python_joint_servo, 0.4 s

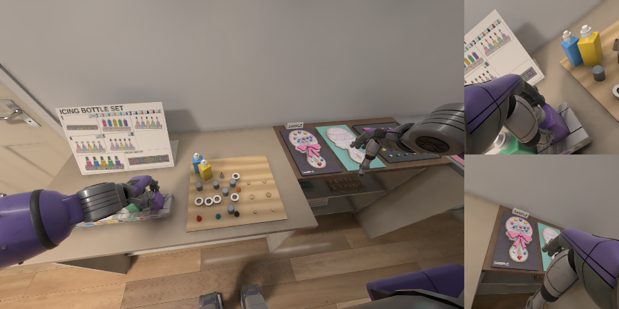R joints 110 104 -111 127 50 -64 62, 332 -450 1062, 0 0 -100, 88 -48 0, 96, tips 15 -12 123, 21 106 124, 4 106 125, -13 107 122. L joints 60 67 -89 123 20 -55 77, 378 231 913, 0 0 -100, -100 4 0, 36, tips 14 -20 124, 25 -70 125, 7 -71 125, -10 -43 56. Torso joints 537. Base. Camera 84 -12 1430, 65 -10 -75, -15 -99 0
right.servo_j([1.912, 1.816, -1.933, 2.214, 0.875, -1.111, 1.078])
right.gripper.move(0.096)
right.move_thumb(0.015, -0.012, 0.123)
right.move_index(0.021, 0.106, 0.124)
right.move_middle(0.004, 0.106, 0.125)
right.move_ring(-0.013, 0.107, 0.122)
left.servo_j([1.043, 1.177, -1.549, 2.139, 0.341, -0.967, 1.338])
left.gripper.move(0.036)
left.move_thumb(0.014, -0.020, 0.124)
left.move_index(0.025, -0.070, 0.125)
left.move_middle(0.007, -0.071, 0.125)
left.move_ring(-0.010, -0.043, 0.056)
torso.move(0.537)
base.move(0.000, 0.000, 0.000)

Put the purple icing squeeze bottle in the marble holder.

left.servo_j([1.035, 1.170, -1.551, 2.126, 0.334, -0.959, 1.341])
left.gripper.move(0.022)
left.move_thumb(0.016, -0.042, 0.119)
left.move_index(0.023, -0.060, 0.123)
left.move_middle(0.006, -0.059, 0.122)
